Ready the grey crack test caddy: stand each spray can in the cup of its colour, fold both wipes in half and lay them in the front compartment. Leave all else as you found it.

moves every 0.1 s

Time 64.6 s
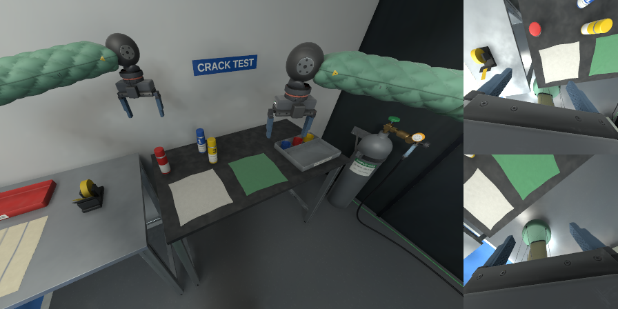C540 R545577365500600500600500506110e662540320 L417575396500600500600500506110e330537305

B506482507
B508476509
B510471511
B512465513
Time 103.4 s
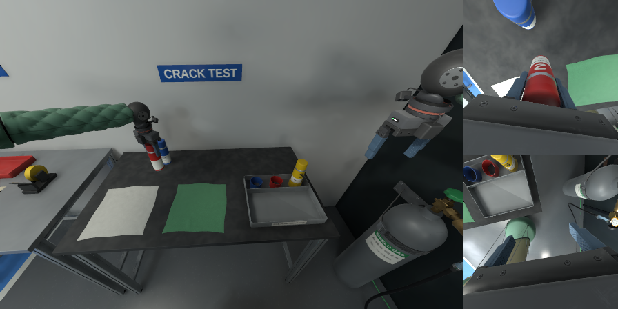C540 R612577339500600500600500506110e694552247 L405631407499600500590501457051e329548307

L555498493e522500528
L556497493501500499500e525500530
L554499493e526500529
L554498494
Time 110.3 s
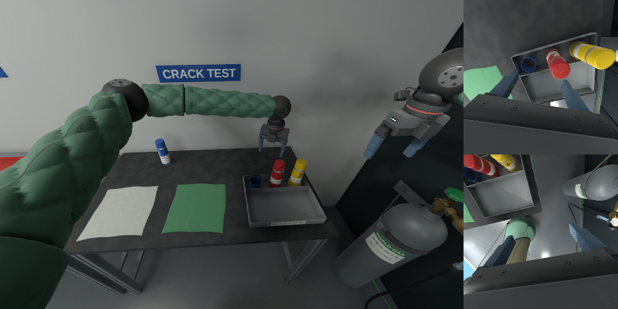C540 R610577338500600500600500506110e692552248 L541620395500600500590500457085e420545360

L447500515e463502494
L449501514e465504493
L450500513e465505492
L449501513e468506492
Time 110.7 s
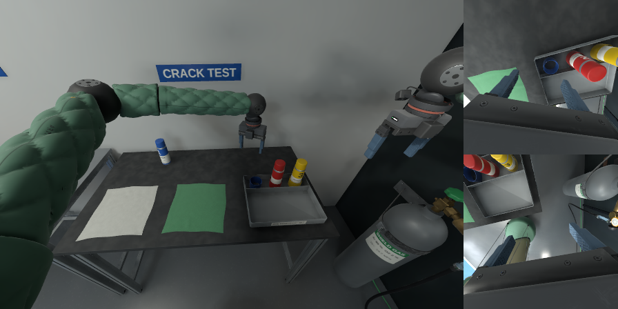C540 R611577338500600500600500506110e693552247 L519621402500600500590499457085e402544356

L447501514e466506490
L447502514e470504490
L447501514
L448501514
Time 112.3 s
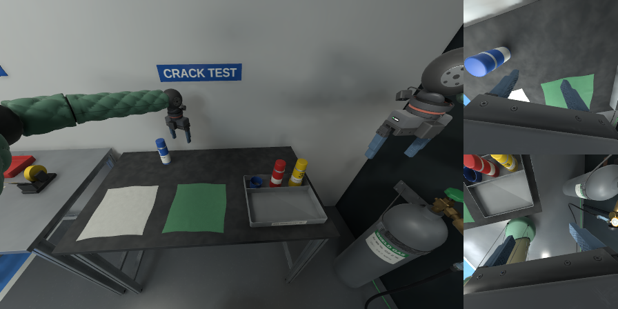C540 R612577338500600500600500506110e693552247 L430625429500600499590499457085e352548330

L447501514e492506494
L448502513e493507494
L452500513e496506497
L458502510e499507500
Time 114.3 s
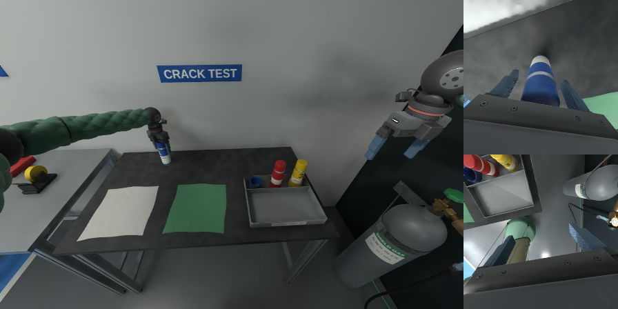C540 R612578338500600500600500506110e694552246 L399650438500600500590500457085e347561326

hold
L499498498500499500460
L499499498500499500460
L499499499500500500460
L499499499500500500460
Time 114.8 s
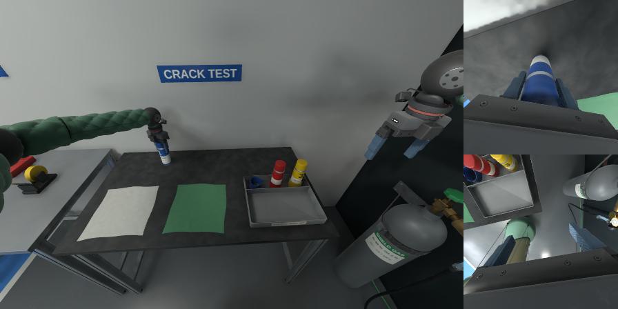C540 R612578338500600500600500506110e694552247 L398650438500600500590500457051e347561326

L500498499500500500460
L499498499500500500490
L499498499500500500490
L499498499500500500490
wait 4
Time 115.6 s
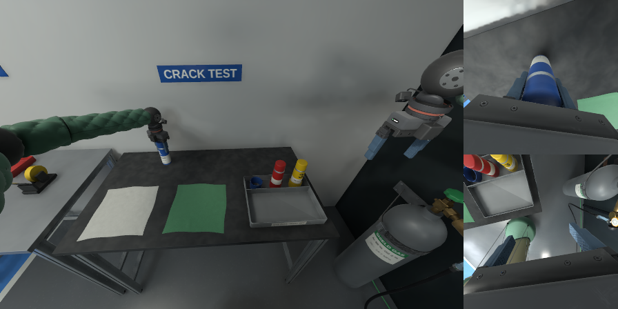C540 R612578338500600500600500506110e694552246 L399650438500600500590500457051e347561326

L499490499
L500481498
L502468498e503487503
L507460496e503483503
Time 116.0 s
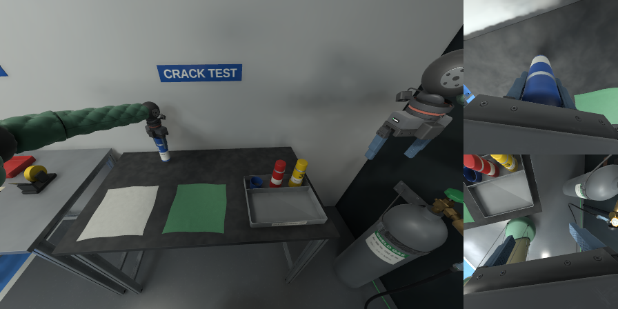C540 R612577338500600500600500506110e694552246 L400640438500600500590500457051e346557325

L522461491e505486504
L536471485e509490508
L545485482e513495512
L548494482500500499500e514498512
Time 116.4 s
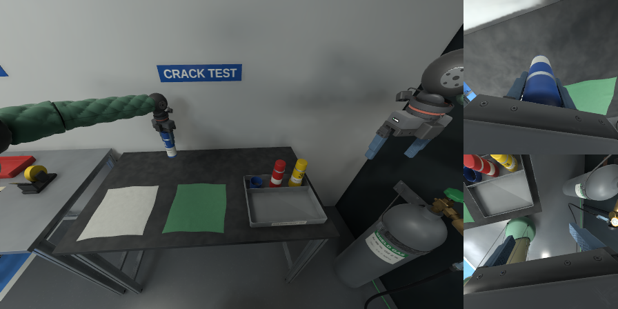C540 R612577338500600500600500506110e694553247 L416631432499600500590500457051e347552327

L549498482
L549499480
L549497481e519502516
L549498480e521501517
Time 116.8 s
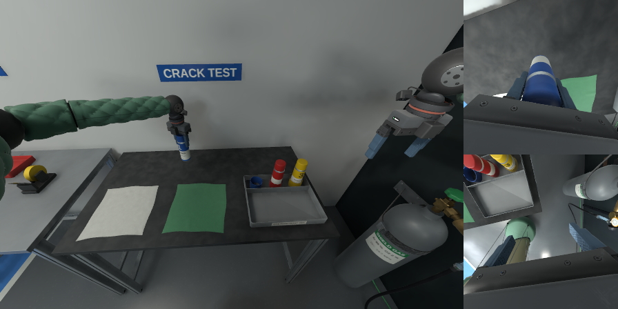C540 R612577338500600500600500506110e693553247 L437631424500600500590500457051e352551330

L551498479e523500518
Re499502508 L550499479e525502519
L549497481e528501520
L549499481e528504519
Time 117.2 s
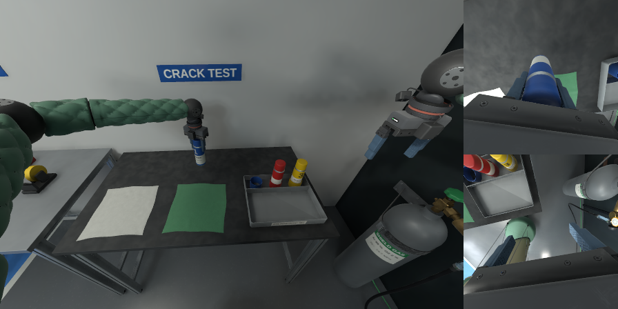C540 R612577338500600500600500506110e693552247 L456631417500600500590500457051e360550337

L550496481e529503519
L550499480e531502519
L549498480e533501519
L548498481e533504518
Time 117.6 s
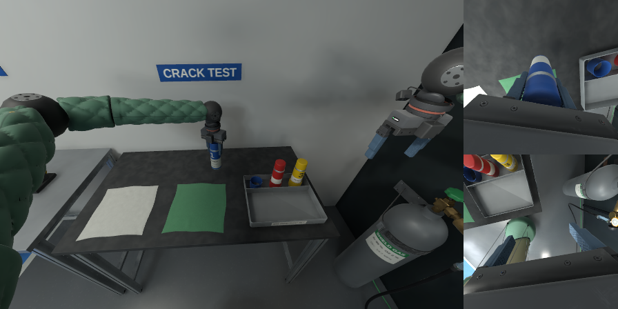C540 R611577338500600500600500506110e693552247 L478631409500600500590500457051e372549344

L550496481e537504519
L550498480e538503518
L549498480e538505517
L549498481e539506516
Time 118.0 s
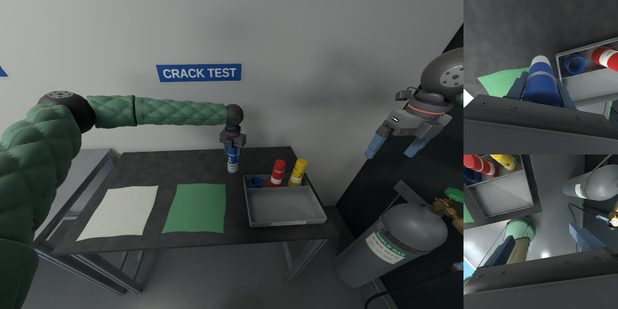C540 R611578338500600500600500506110e693553247 L503631400500600500590500457051e386551351

L549498481e541503515
L549499480e543504514
L545497482e541503512
L539499484
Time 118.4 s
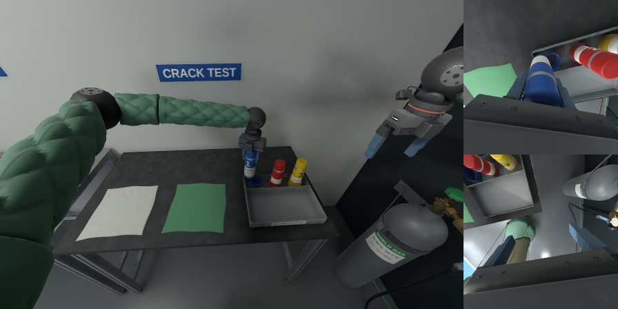C540 R611577338500600500600500506110e692552247 L523631392500600500590500457051e402549356

L528504488
L516507492
L506504496
hold
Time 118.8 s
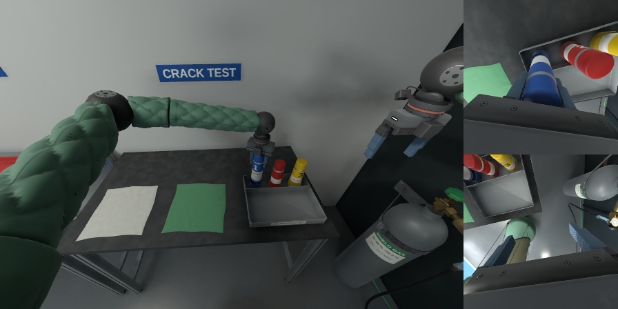C540 R610577338500600500600500506110e692552248 L530633390500600500590500457051e409552358

hold
hold
L500503498
L500510498
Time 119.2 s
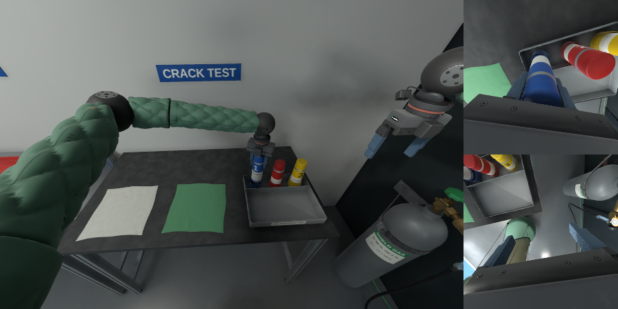C540 R611577338500600500600500506110e692552248 L530635389500600500590500457051e409552358

L499513498
L499513499
L499513499e509508502
Re500499504 L499514499e508510501
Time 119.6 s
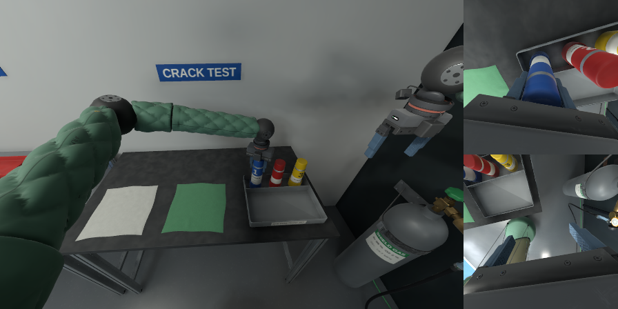C540 R611576338500600500600500506110e692552248 L530641389500600500590500457051e410555359

L499513499e507513501
L499511499e507511501
L498510498
L499505499501500500500
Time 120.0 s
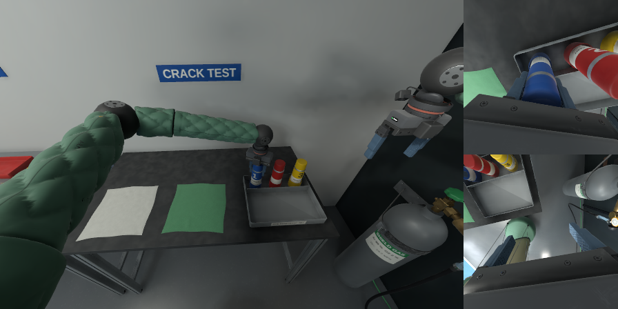C540 R611577338500600500600500506110e692552248 L530648389500600500590500457051e411559359

L499502499
hold
hold
hold
R499498499500500500460 L499498499500500500527
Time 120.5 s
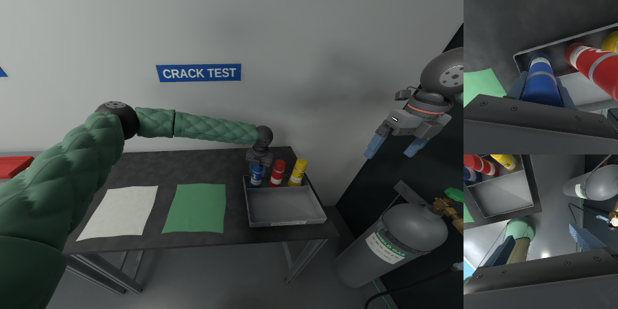C540 R611577338500600500600500506110e692552248 L530648389500600501590500457051e411560359

R499498499500500500460
R498498498500500500460
R498498498500500500463
hold
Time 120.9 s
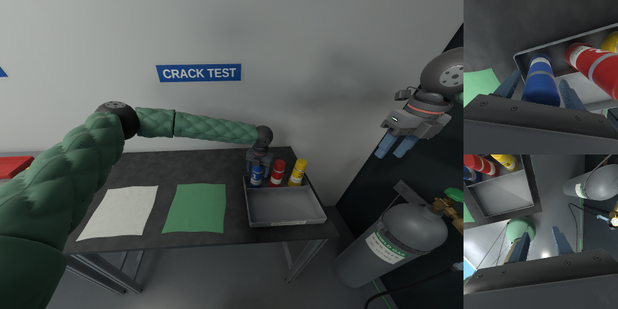C540 R611577338500600500600500506046e692552248 L530648389500600501590500457078e411560359

hold
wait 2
L499494499
L499485499
R498499499 L499473499
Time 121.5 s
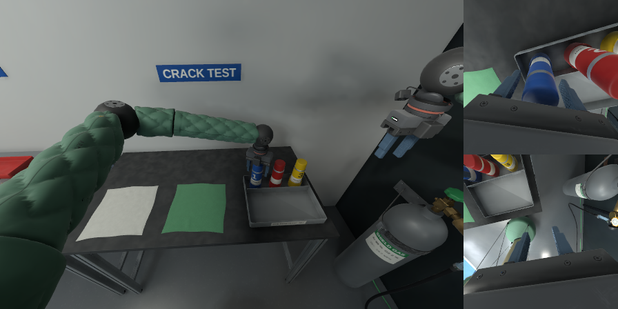C540 R611577338500600499600500506046e692552248 L530646389500600500590500457078e411559359

R495500499500501500500e499500504 L499460499e502481501
R487504500500504500500 L495452497500502500500e497475499
R476509503500509500500 L488449495500505500500e490475497
R464515506500513499500 L477460493500508500500
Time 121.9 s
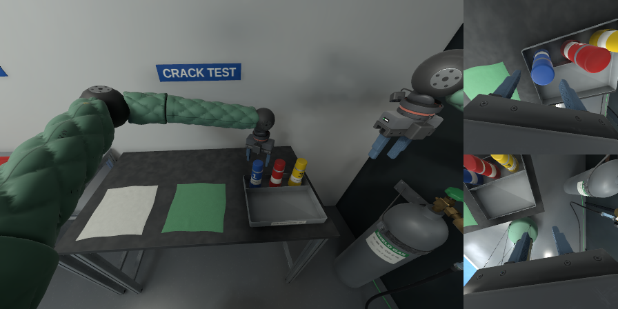C540 R607578339500600499600500501046e691552253 L529629389500600501589500455078e406547358

R454520507500516499500 L464476490500512500500
R449524507500518500500 L455493487499514500500
R448523508501519501500 L455499487499514500500e463500488
R449522508501519500500 L458501486500513500500
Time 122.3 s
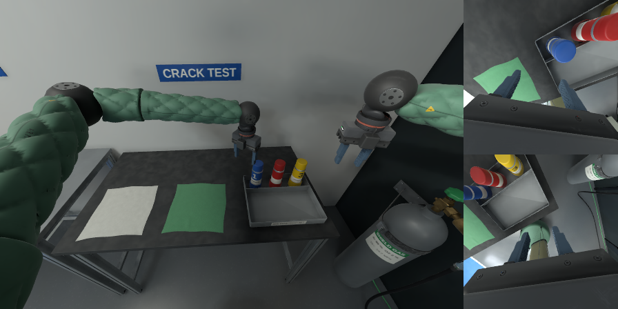C540 R586589343500600500596500473046e688552272 L512622384501600500579500438078e390545352

R450524507500519500500e480500555 L458500485500513501500
R450524507500518501500 L458502486500513501500
R450522507501518501500 L459501487500513500500
R450523507501518500500 L458503487499513500500
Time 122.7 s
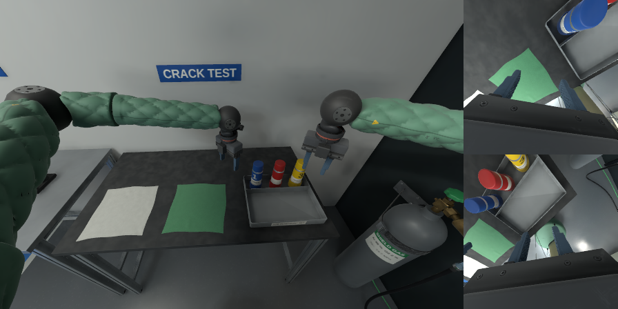C540 R564601347500600500585500448046e678553295 L494623379500600501565500424078e374545345

R449523507500519500500 L457504487499513500500e467504481
R448523508500519500500 L458507487500513500500e468502480
R449523508500519500500e463510551 L459509487500513500500
R450524507501518500500 L460512487500513501500
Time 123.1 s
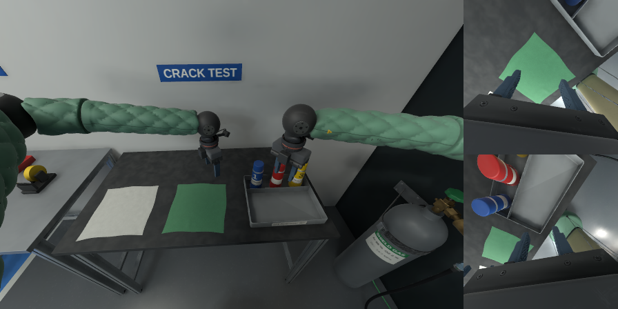C540 R543611350501600499568499426046e664557318 L477626374501600500549500413078e358546335

R451525507501518500500 L461514488500513501500
R452528507500519501500 L462517488500513500500
R454530507500519501500 L463520488500513500500e474512478
R456532506501518500500 L465522489500513500500e478509480
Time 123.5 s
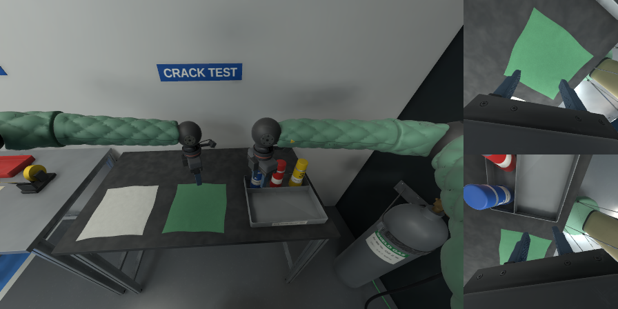C540 R523624354500600499544499410046e647564335 L460634369500600500530500405078e346550324

R458534506501518500500 L467524489500513500500
R460536506501518501500 L469527490500513501500
R462539505500518501500 L471529491500513501500
R464540506500518500500 L472530491500512500500
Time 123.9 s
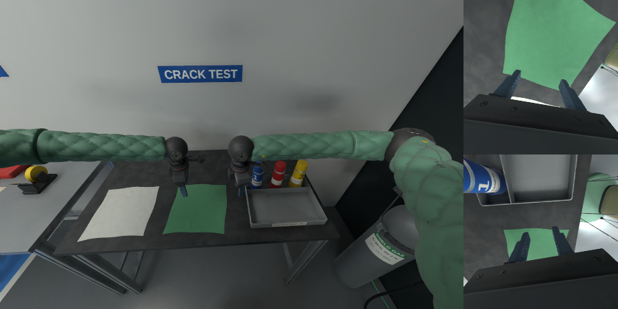C540 R505641357500600499519499402046e630576346 L447648365500600500511500401078e337556315

R465542506501518500500 L474532491500511500500
R468541505501513500500 L476531492500507500500
R473540504e470526510 L478529493e493512490
R479534503e475521507 L482525494e494509494
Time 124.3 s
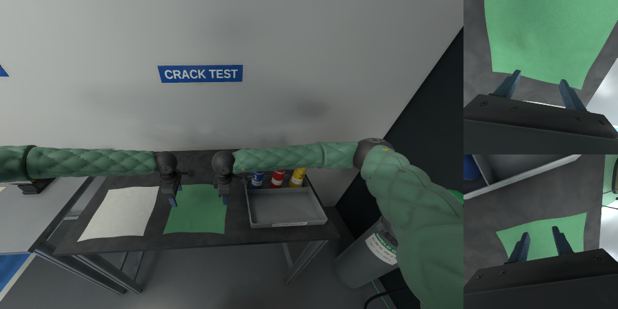C540 R493658359501600499500499400046e615589351 L437660362500600500500500400078e331562307

R485524502501501501500e482516504 L488517495
R492512501 L494508496
R498505499 L498503497
R500499499
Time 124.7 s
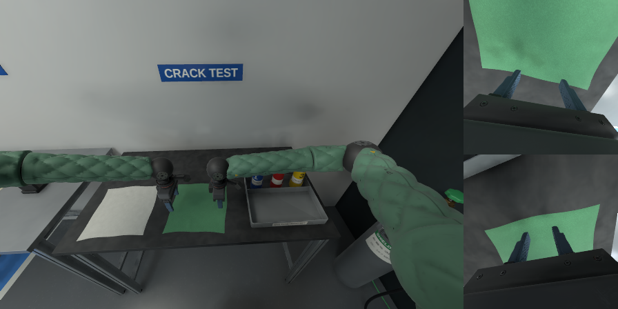C540 R487666360501600500499500400046e611592352 L432666360500600500500500400078e330562305

hold
hold
hold
hold
R502499500 L503499500
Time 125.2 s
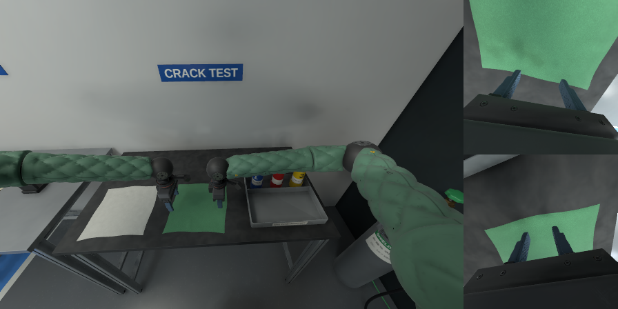C540 R487666360500600500499500400046e611592352 L432666361500600500500500400078e330562305

R503499500
hold
hold
hold
R501501499 L501500498500501500467
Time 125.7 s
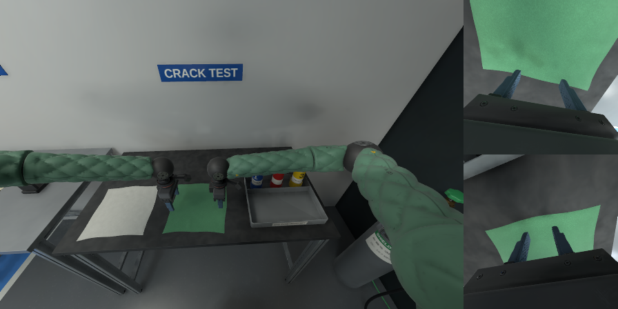C540 R487666361500600500499500400046e611592352 L433666361500600500500500400078e330563305

R501506500500499500500 L501504498
R502511500 L501508498
R502513500 L500510498
R502513500 L500509499
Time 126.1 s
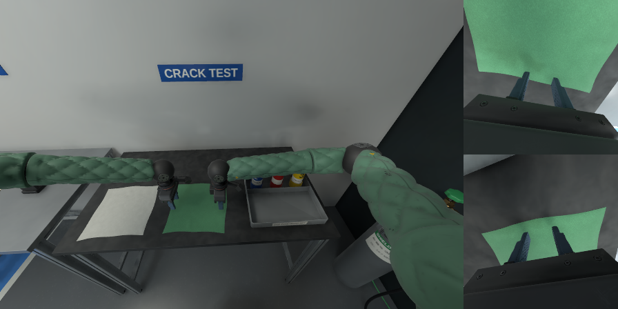C540 R487670361500600500500500400046e611594352 L433670360500600500499500400045e330564306

R501511499 L501508499501500501500
R501507498 L501505499
R501503498 L501503499
R501501499 L500501499
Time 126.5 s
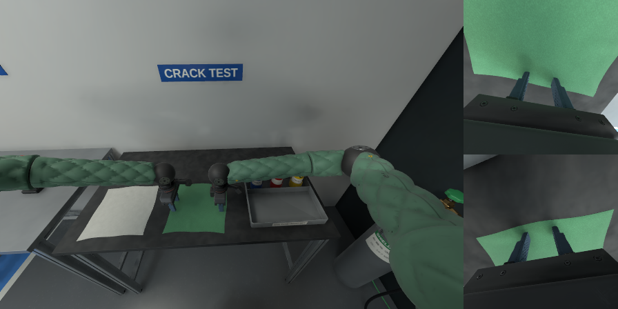C540 R488674361500600500500500400046e611596351 L433673360499600500499500400045e331566306

R501502499 L500501499
L501501499
R501501499 L501501500
L501501500
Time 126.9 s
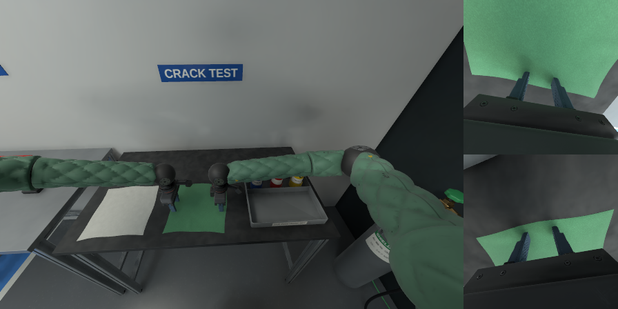C540 R488674361500600500500500400046e611596351 L433674361499600500499500400045e331567307

L501501499
hold
hold
R501501499500500501493 L501501499500500500493
hold
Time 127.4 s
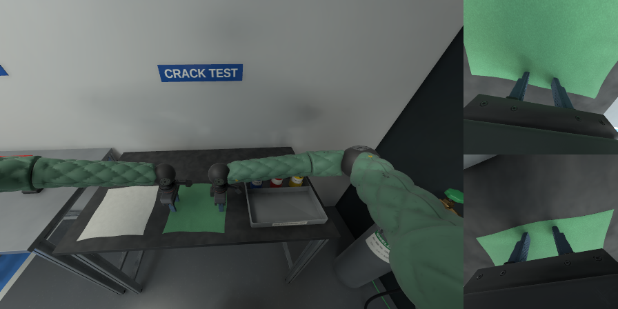C540 R488674361500600500500500400046e611596351 L433674361499600500499500400045e331567307

hold
R501501499500500500493 L501500499500500500493
hold
R501501499500500500493 L501501499500500500493
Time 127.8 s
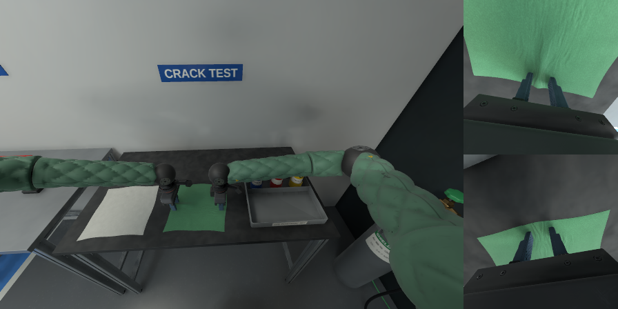C540 R487674361500600500500500400033e611596351 L433674361499600500499500400032e331567307

hold
R501501499500500500493 L501500499500500500493
hold
R501501499500500500493 L501501498500500500493
